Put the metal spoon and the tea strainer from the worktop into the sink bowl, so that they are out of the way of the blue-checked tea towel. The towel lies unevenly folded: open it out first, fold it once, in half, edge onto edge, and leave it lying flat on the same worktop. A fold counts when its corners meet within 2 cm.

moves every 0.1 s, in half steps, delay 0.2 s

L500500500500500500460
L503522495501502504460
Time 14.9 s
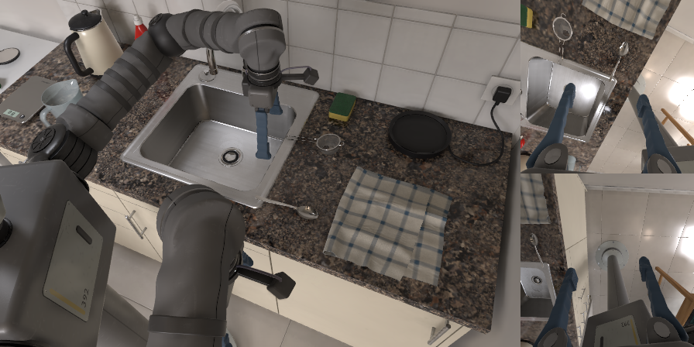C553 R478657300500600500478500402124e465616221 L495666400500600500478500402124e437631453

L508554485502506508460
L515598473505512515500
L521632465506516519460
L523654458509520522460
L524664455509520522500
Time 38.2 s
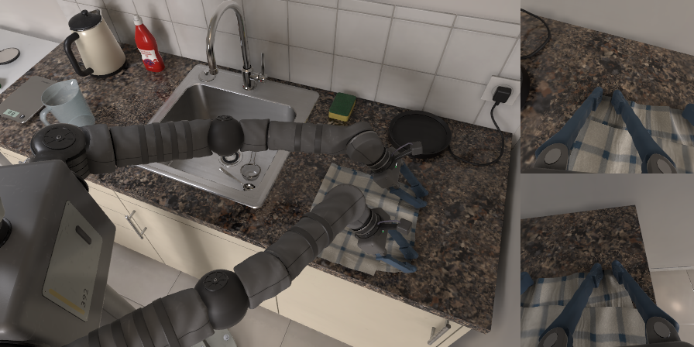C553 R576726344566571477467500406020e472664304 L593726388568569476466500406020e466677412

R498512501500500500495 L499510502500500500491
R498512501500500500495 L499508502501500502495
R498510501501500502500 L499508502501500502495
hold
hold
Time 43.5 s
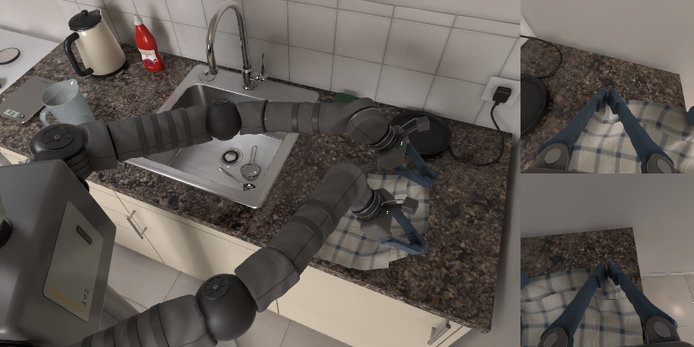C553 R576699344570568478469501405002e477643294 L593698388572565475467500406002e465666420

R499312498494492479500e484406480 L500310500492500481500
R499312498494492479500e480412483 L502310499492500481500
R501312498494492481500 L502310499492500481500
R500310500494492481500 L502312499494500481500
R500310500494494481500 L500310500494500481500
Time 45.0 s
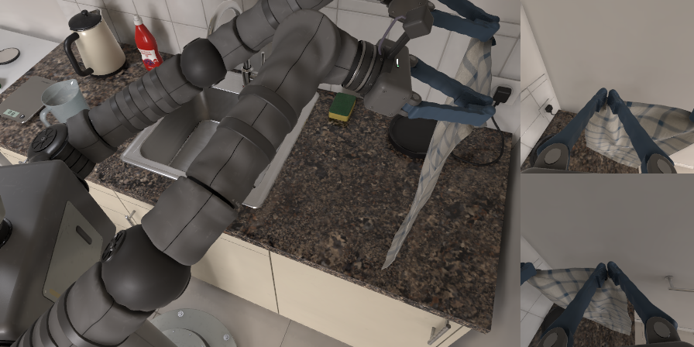C553 R571599345592536484483500401002e461602294 L589598390589534469467500406002e463624416

R401624540506504527500 L397628539506502521500e435566619
R394630542507506538500 L392634543510502528500
R390632543509508543500 L388636544512502534500
R386632544510508547500 L384636545513502536500
R384632545510506547500 L384636545511502538500
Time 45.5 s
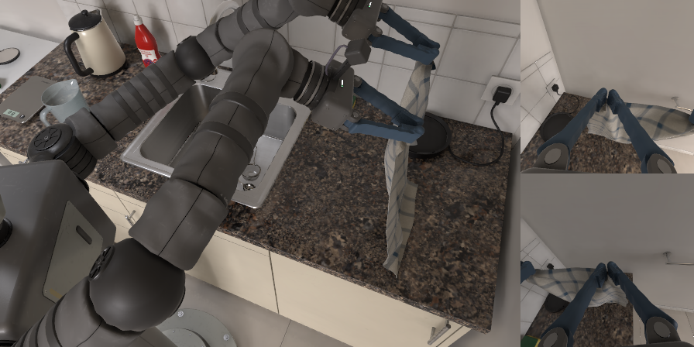C553 R551622354585550484481501402002e461600289 L569620398584545472468500405002e449640444

R384632545510506549500e514530519 L385636547511502538500
R387634546510506549500 L385638547512500540500
R388634546512508547500 L387640546513500538500
R390638543512508547500 L388642544513500538500
R390642543511506545500 L392646543513502536500
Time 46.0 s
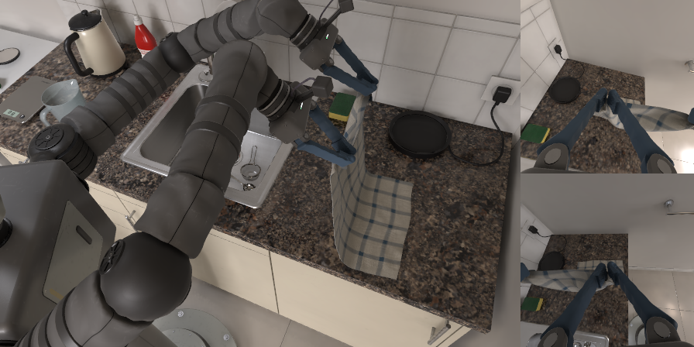C553 R528648363565575485477501403002e463605293 L546646407571566476468500405002e434646458

R392644543511506545500 L394648542511502536500
R394646542513506542500e537584512 L396650542511502536500
R396646542513506542500e539596511 L397650541510500534500
R396648542513506542500e537604512 L397646541512500534500
R396646542513506542500e533610513 L399646540512500534500
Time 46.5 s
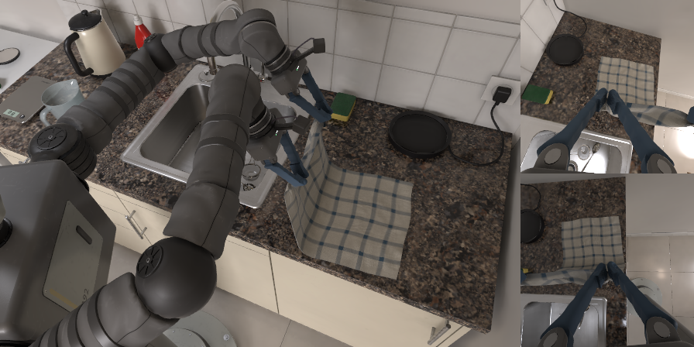C553 R509673370542590488473501404002e468615295 L527672415556581481467500405002e423651465

R396646542512506540500e527614513 L399646540512500532500
R399640539511504536500e520616513 L403642539509500531500
R405634537512504532500 L408636536508500527500
R410626535510502526500 L416626533506500521500
R418620533508502521500 L424620531507500517500
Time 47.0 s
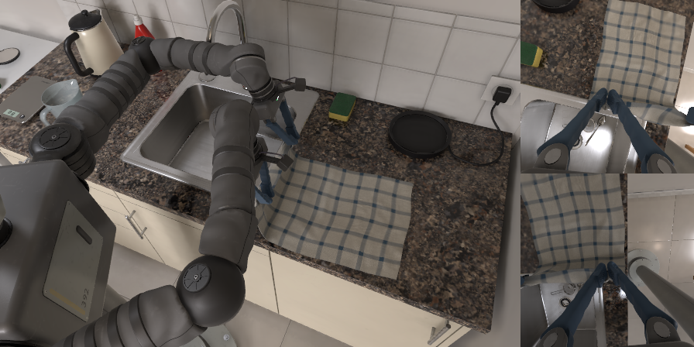C553 R488702378516599495469500405002e474636298 L507701423537592488468501405002e411656470

R428604530505502515500 L435602526506502513500
R440586524503502511500 L446584520503502510500
R463556515502502508500 L464554513
R479530508 L481530508501500504500
hold
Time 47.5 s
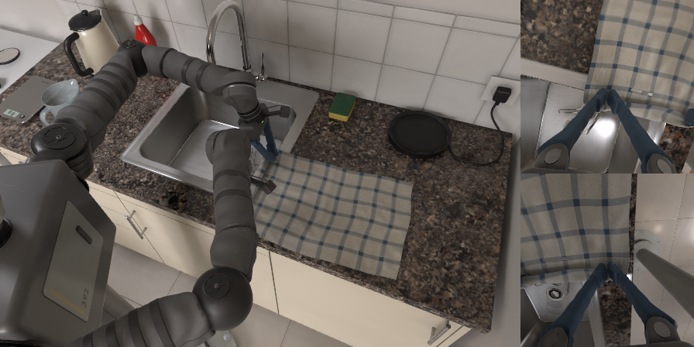C553 R472726385501600499467500406002e474656302 L492725429526596492467501406002e400659472

L498504501
hold
hold
hold
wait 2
L501500498
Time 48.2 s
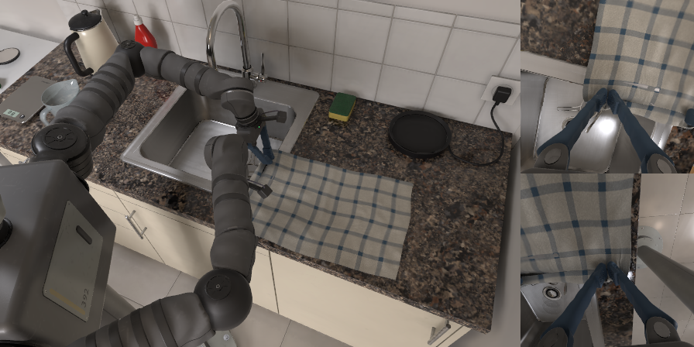C553 R470728385500600500467500406002e474657302 L490727429524597492467501406002e400660472

hold
hold
L500500500
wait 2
R513472494499500498500 L511472497
R528442490498500494500 L522444491498500499500
R547404482497498490500e506434486 L541406484496500495500e532480495
R560382476497498489500 L552382478496500493500
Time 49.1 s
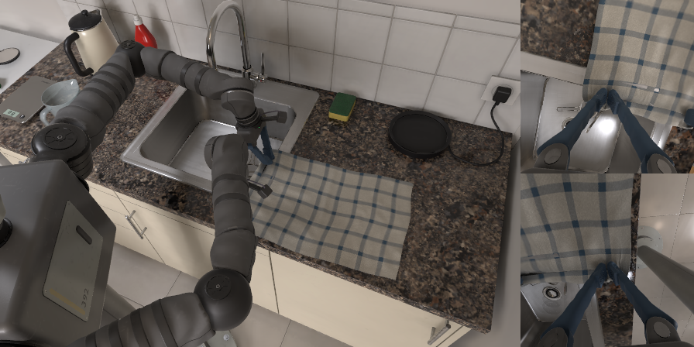C553 R470728385500600500467500406002e474657302 L491727429524597492467501406002e400660472

R572370470495498485500 L567370472497500490500
R587368464494498481500 L580370468497500490500
R601376460491496476500 L595378461496500487500
R614386456490496472500 L606390456494500485500
R625400450488496468500e488420481 L617400451493500483500
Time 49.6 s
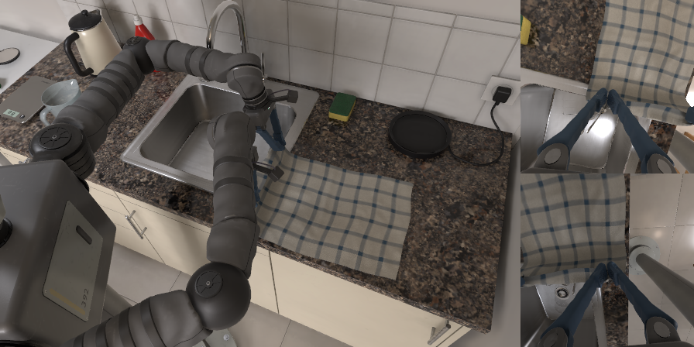C553 R484704380510599497468501405002e474637298 L503703424529595490467500406002e413655469

R634412445487496464500e489436478 L626414448492500481500
R642434443489494462500 L638436444494498479500
R649460441488494460500 L644462443494498479500
R649500439487494458500 L645500442494498479500e588512438
R645534440488494460500 L643538441494500479500
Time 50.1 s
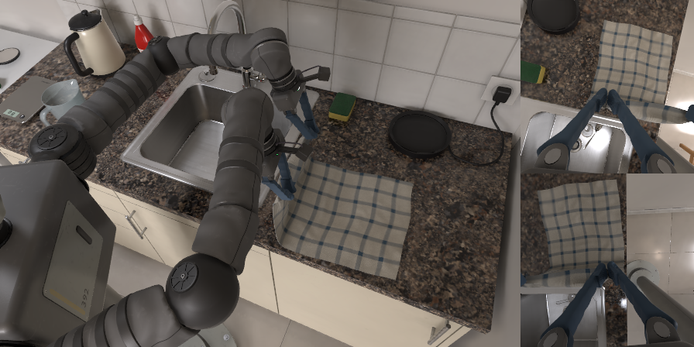C553 R509686370532594491471500404002e473624293 L527685415540591485467499406002e432652459

R636566445489494462500 L636570445494498479500
R630584447489496464500 L630590447494498479500
R622596449490496467500 L623600451494498481500
R615602453493496471500e524582482 L618604454495500483500
R610604455496496478500e521590485 L612606456496500487500
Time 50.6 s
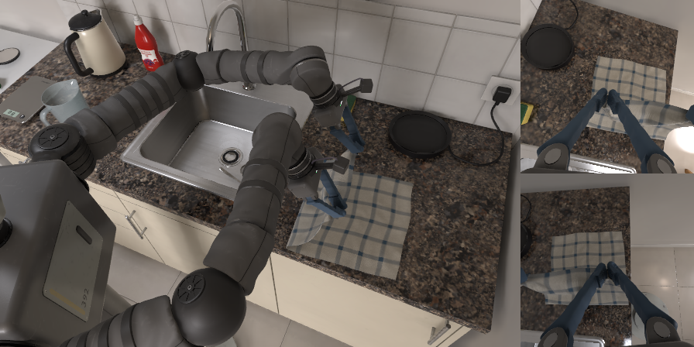C553 R537694359555582485474500403002e476631289 L554694404551584482468499405002e448660446

R606604456497496482500 L608604457498500488500
R602596457498498488500 L603598461500498492500
R594586459499498490500 L595586463500498494500
R581566465 L583566469
R563552473 L565550474
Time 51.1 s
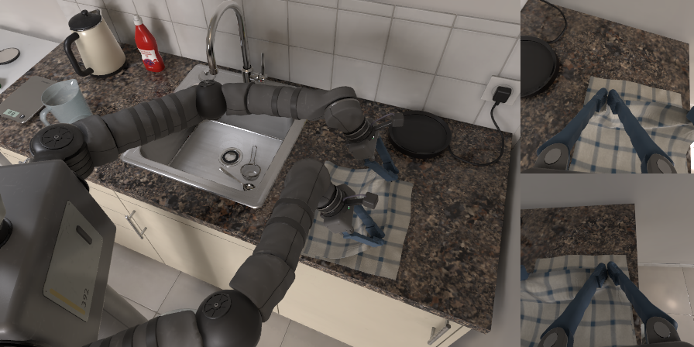C553 R557711351565574484476500403002e479645288 L574711396557580480467499405002e458668432

R540542486 L541544484
R521542500 L517542489
R507542508 L502542491
R500538513 L494536493
L494526495
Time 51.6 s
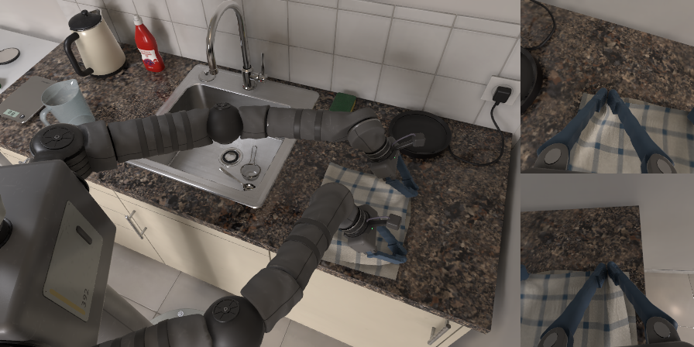C553 R570723346567572484476500403002e478657291 L587723391558579480468500405002e466672415

hold
R499506502
hold
hold
hold
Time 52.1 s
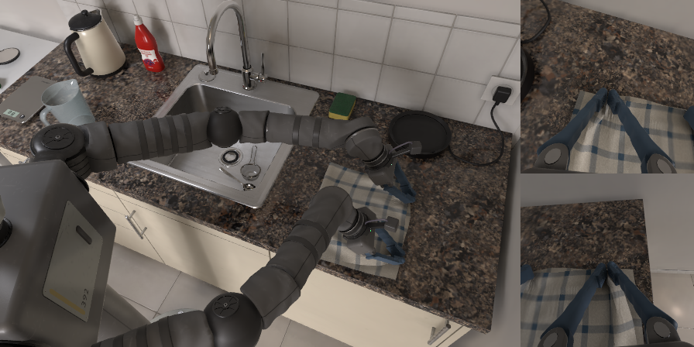C553 R570726347568572484477500403002e478659292 L586727390558579480468500405002e465674416

R498492501 L498490501
R496478501 L496476501
R494462500 L495458504
R491450498 L493448506
R489448499 L495448510
R489454499 L495454510
R492468500 L495470506
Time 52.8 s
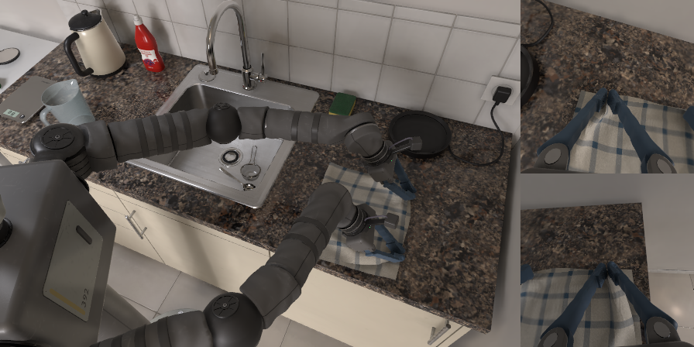C553 R569721347568572484477501403002e479653290 L585721390558579481468500405002e465671419

R496484499
hold
L501498502
hold
hold
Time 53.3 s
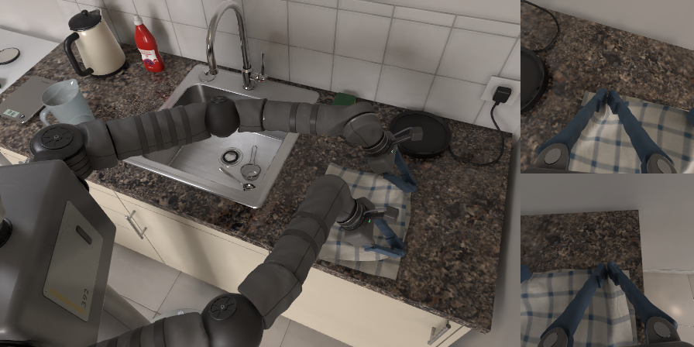C553 R567716347567572484477500403002e479650289 L584716391558579480468500405002e464669420

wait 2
R513506494 L513506494
R524512489 L524514489
R526518490500498500500 L522518483499504498500
R520518496499494498500 L513522480499506498500
R509520510499490498500 L498522480499510498500
R506522519499488498500 L491524476500512500500
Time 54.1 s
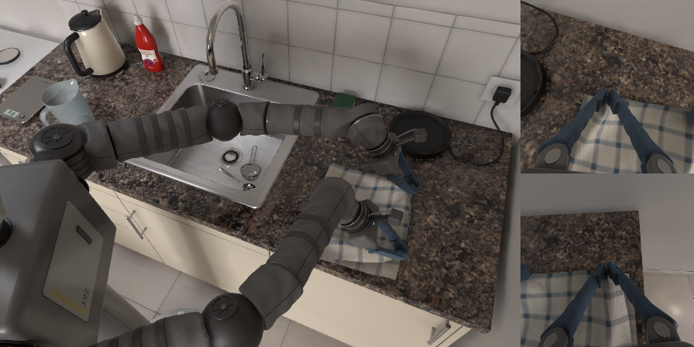C553 R571718346567572484477500403002e479653290 L587718390558579480467500406002e467669415

R505526524500488500500 L488526474500512500500
R506528527500488500500 L487528477500512500500
R502530522500490500500 L489530483
R500532515 L491530492500506500500
R498524499500502500500 L497522505500498500500
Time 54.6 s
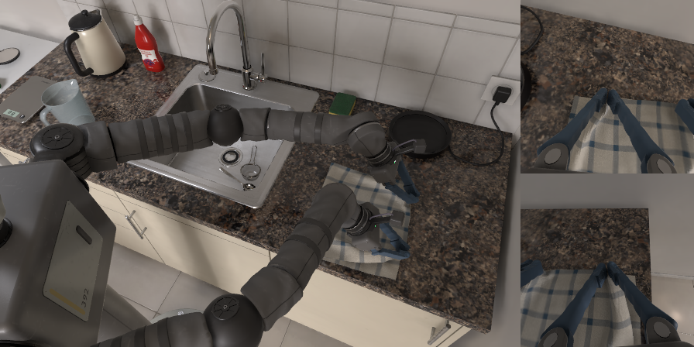C553 R572722350569572489484500401002e478657292 L585723385557579475460500408002e466673415

R494516487500510500500 L505516517500492500500
R492510479500516500500 L510510526500484500500
R491506478500516500500 L511508530500484500500
R492504481500512500500 L509506522500486500500
hold
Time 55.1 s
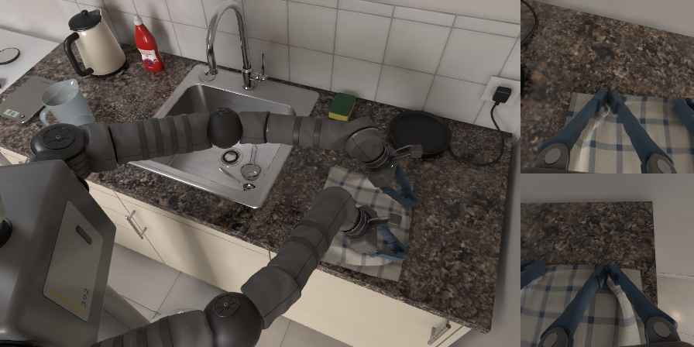C553 R571726349568572487481500402002e478658293 L586727387558579477464500407002e466674415

L502502506
hold
hold
hold
R486472502501502502500e504484493 L488470508501500502500
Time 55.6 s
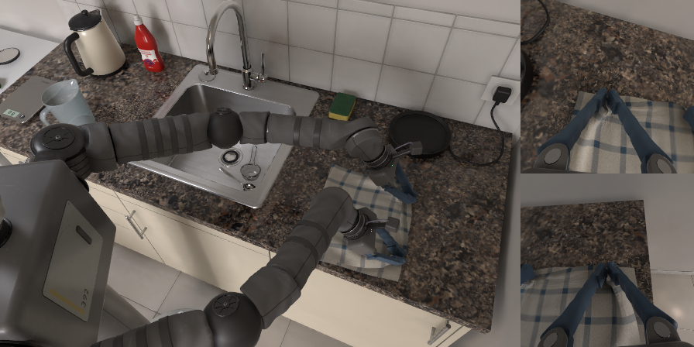C553 R570726347568572484477500403002e478658292 L586727389559579480468500405002e466674415

R471438507500502506500 L474436518501500504500
R448396515502504514500 L452394529502500508500
R430372523504504522500 L433370533503500511500
R414364532506504527500 L415362536505502515500
R401364538507504531500 L401364538505502515500
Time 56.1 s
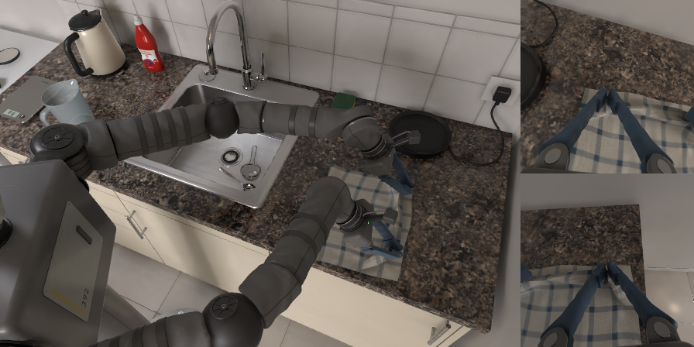C553 R564714349564575484476500403002e479649290 L581714393556580481468500405002e463668424

R391370541507504529500 L391370541505502515500
R382378546506504525500e478410509 L382378546504500513500
R375388550506504521500e476418511 L374388548503500511500
R365400553505502517500e473424514 L365400551503502511500
R358416557505502517500e470432519 L358416555503502510500
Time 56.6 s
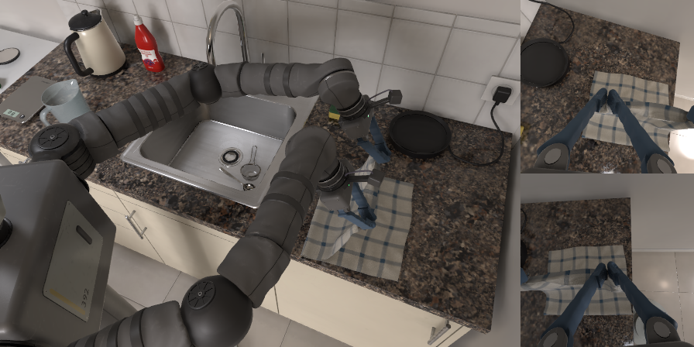C553 R543689356549586486473500404002e476630290 L560689401550585484468501405002e452655442

R353434559503502516500e470440524 L354432556501502510500
R364452553502502514500e473454527 L363450551
R384466545502502512500 L385466543500502508500
R425478529 L424478527
R459490516 L460490512
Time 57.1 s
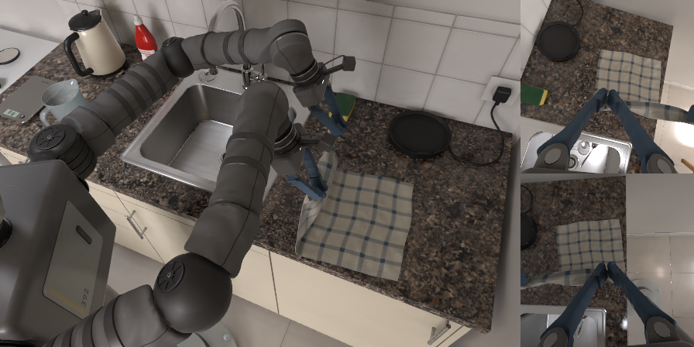C553 R516676367541590488472500404002e470618293 L533676411546588485468500405002e434648458

hold
hold
hold
R500500500
hold
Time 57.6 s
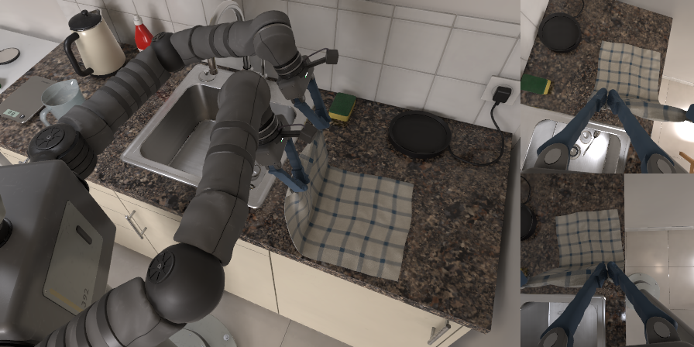C553 R511675369539591488472499404002e469617295 L528674413544589485467500406002e431648460

hold
hold
hold
hold
hold
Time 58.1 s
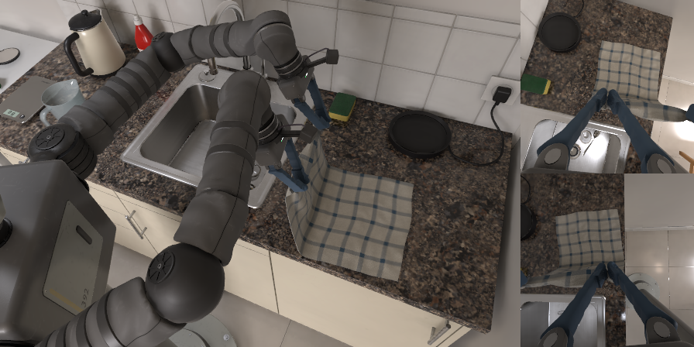C553 R511675369539591488472499404002e469617295 L528674413544589485467500406002e431648460

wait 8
R526512488499500498500 L526514490499498498500
R555528473498500494500 L554528478499498496500
R590552459497498489500 L587552464498498494500
R610570450496498480500 L607570453497500490500
R619588450494496473500 L617588452496500487500e566546447
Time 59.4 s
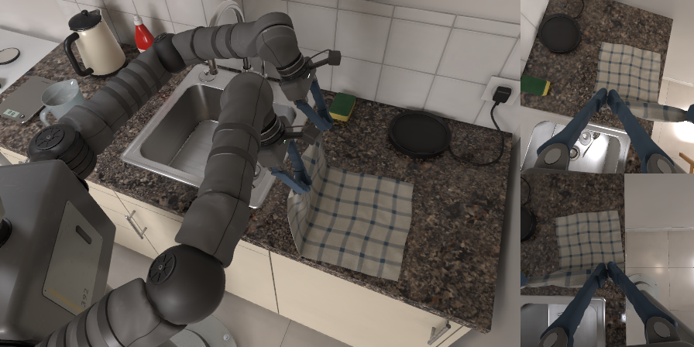C553 R514676367540591488472499404002e470618294 L531676412544588485468500405002e433648459

R621596449493496469500 L621600451495498483500
R619602452492494467500e531578478 L622606453495498483500
R616604455493494469500 L620606454495498483500
R616602455494496473500 L618602456495500485500
R612600456495496476500 L615600457496500487500
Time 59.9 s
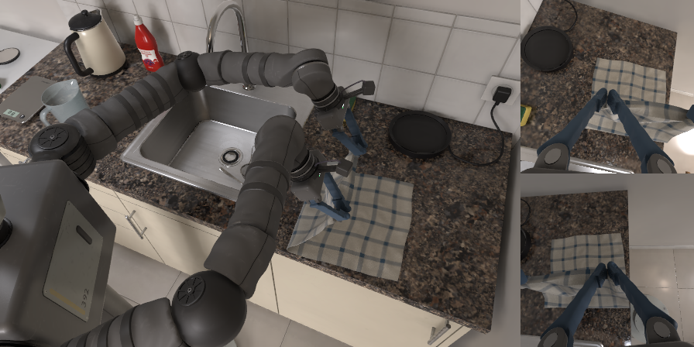C553 R537692358554583485474500404002e476629289 L553692403551584483468500405002e446657448

R606590458495498483500 L609592461497500489500
R599580460497498489500 L602582463
R584566467498498492500 L586566468
R567552474 L569554473
R548540486501494498500 L544540474501502498500
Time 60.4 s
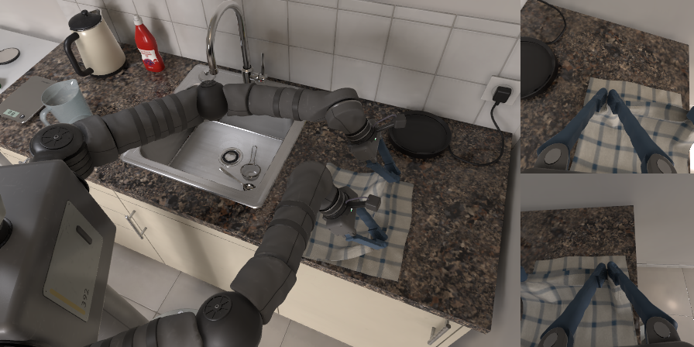C553 R558711349566574483476500403002e479645288 L575711395557580480468499405002e459668431

R533530499501492498500 L524532474501506498500
R522526510502488499500 L508526471501510498500
R518524518499486498500 L499526469499514498500
R515528523500486500500 L495526470499514498500
R513530523500486500500 L494530473500514500500
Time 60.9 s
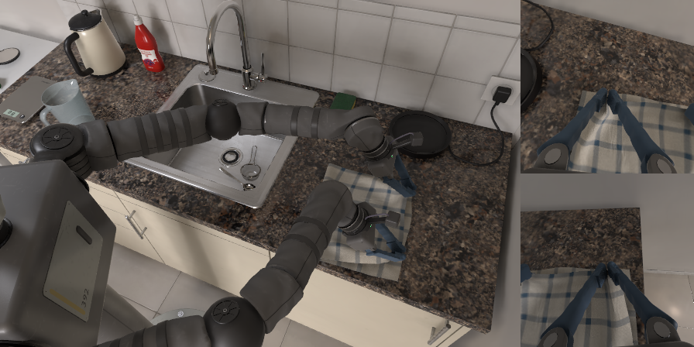C553 R569720347568572486480500402002e479654289 L584720389557579478464500407002e465671418

R510532520 L496532478500510500500
R506530515500492500500 L497530482
R504522507 L499522490
hold
hold
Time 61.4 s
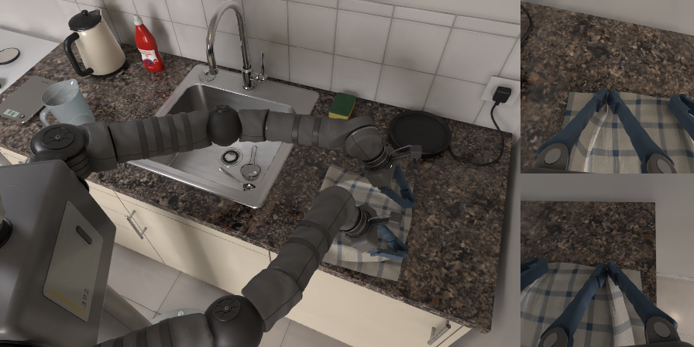C553 R571725351568572491487500401002e478658291 L584725384555579474458500409002e465673416

R502506499
hold
hold
R500506500 L500504500
R500500500
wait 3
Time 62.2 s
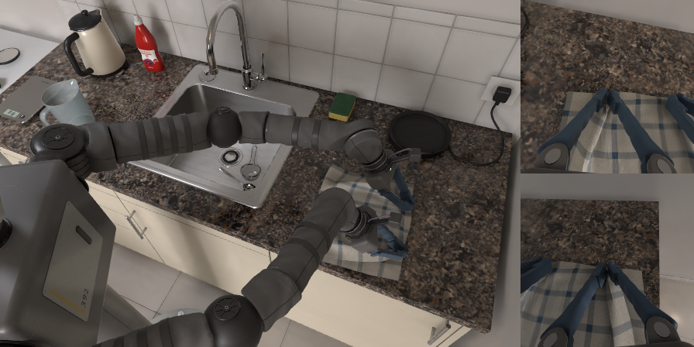C553 R571726351569572492488500401002e478659292 L584727383556579474457500410002e465674416

R500500500
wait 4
R500500500500500500528 L500504500500500500528
hold
hold
R502502499
hold
hold
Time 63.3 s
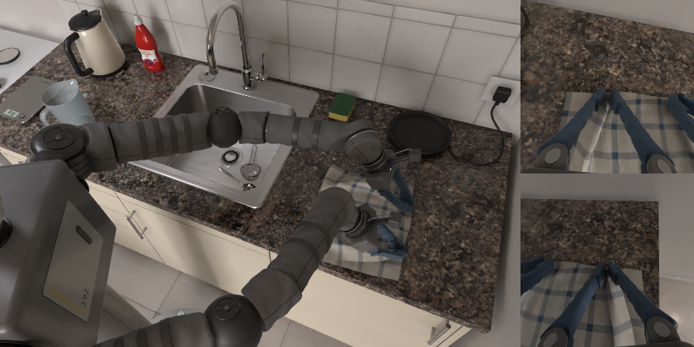C553 R571726351569572492488500401018e478659292 L584726383556579474457500410029e465674416

R499502498 L502504506
R499506490500502500500 L505504511500498500500
R498506480500506500500 L512504519500494500500
R495506470500510500500 L519504528500492500500
R495506470500510500500 L519504530501490502500
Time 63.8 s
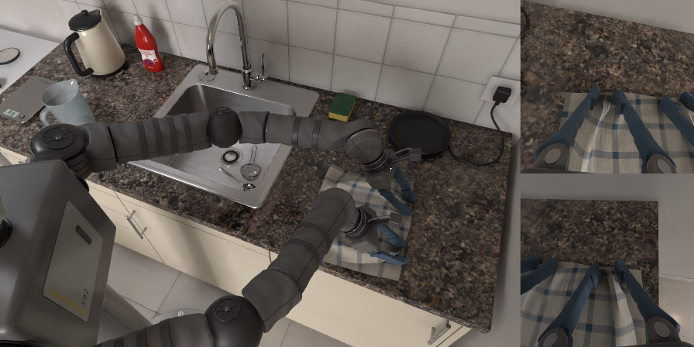C553 R571726350569572491487500401031e478659291 L584726384556579474458500409030e465674415

R498506478
hold
R500506492
hold
hold
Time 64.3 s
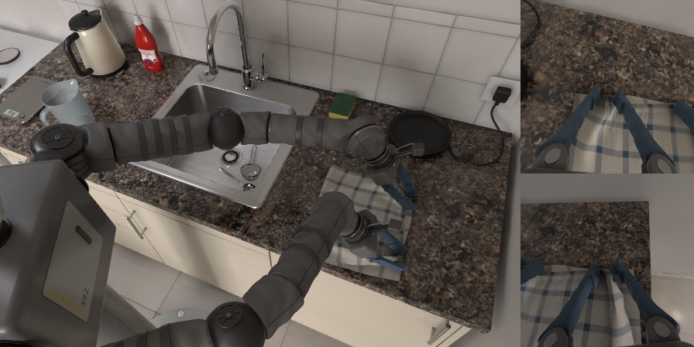C553 R571726347569572489483501401031e479658288 L586726388556579476462500408030e467673413

R499490496 L501506504500500500500
R499474498
R501462504498498501500
R502456514500496500500
R505472524500494500500
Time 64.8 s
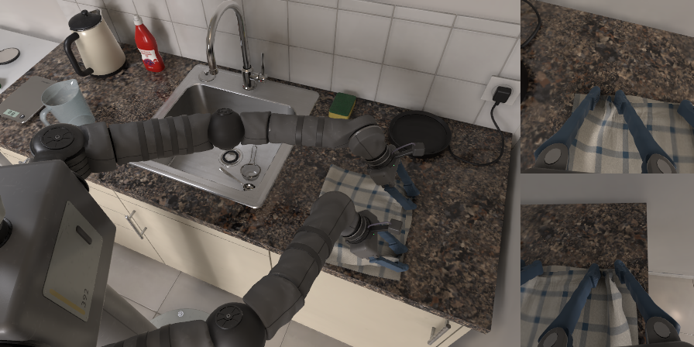C553 R571724346568572488483500401030e479657288 L587726388557579476462500408030e467673413

R509486531500494500500
R511504530500494500500
R509516524500494500500
R508526521500494500500
R508530519500494500500
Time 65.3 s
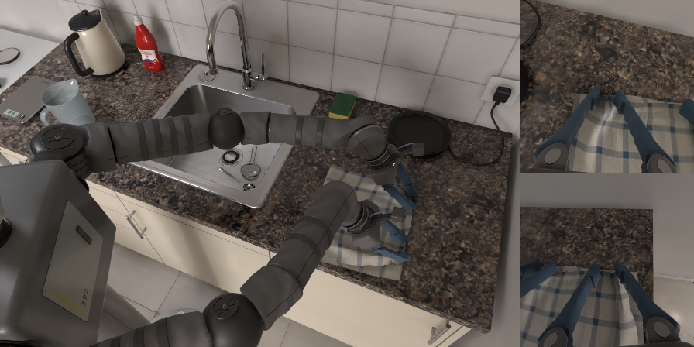C553 R572720351569572491487500401030e479655291 L587726388557579476462500408030e467673413

R508532519
R506530515
R505524509500498500500
R501514502
R496510487500502500500
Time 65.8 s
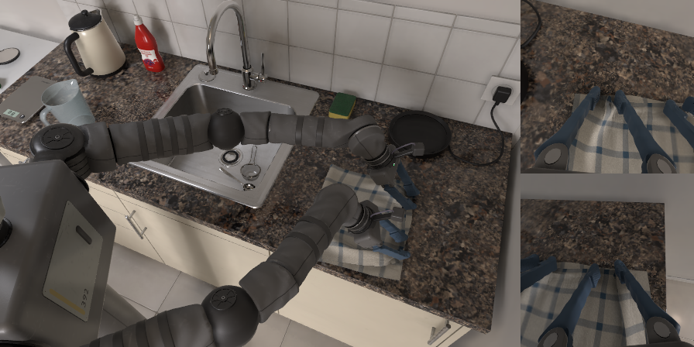C553 R573726354569572493489500401030e476660296 L587726388557579476462500408030e467673413

R494510475500506500500
R494510473500508500500
hold
hold
hold
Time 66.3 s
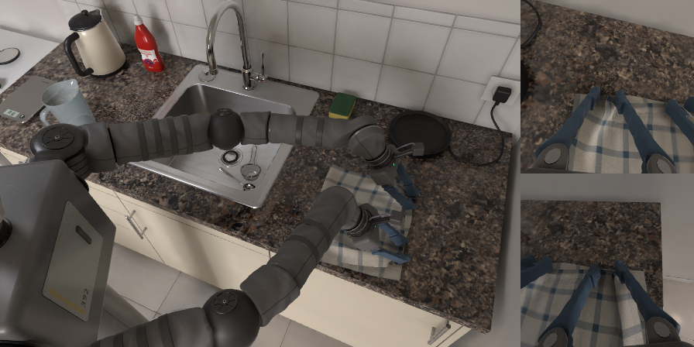C553 R572726352569572491487500401031e477659294 L587726388557579476462500408030e467673413

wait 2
R497506484499502502500 L504506507500498500500
R494506475499504502500 L506506513500496500500
R491506463499508502500 L510506520500494500500
R490506461500510500500 L511506524500494500500
R492506467 L510506520
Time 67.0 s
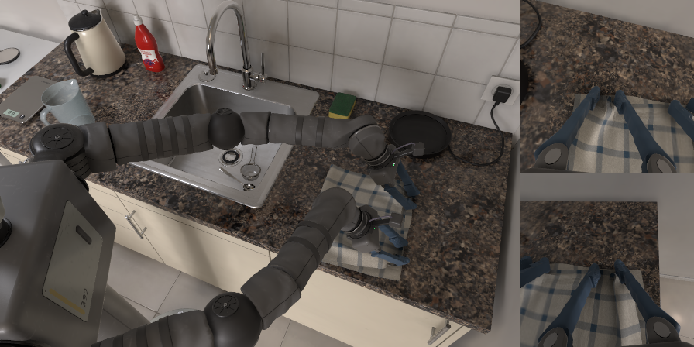C553 R572726349569572490486500401031e478658291 L587726388557579477462500407030e467673412

R496506478498506501500 L506506515
hold
hold
hold
hold
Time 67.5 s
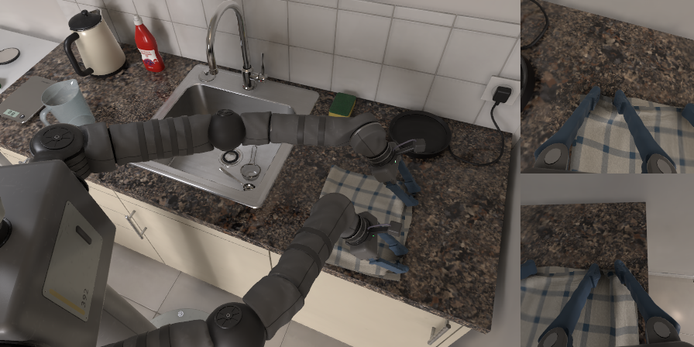C553 R571726345569572488482501402031e479657288 L588726391558579478464500407030e467672411

R502506491506508500500 L504504507495490504500
R503504489512516498500 L508502512487482506500
R504504484516518497500 L511502522485476506500
R503502482514516498500e504492486 L512502528485480506500
R503504480510512499500 L512502532491486505500
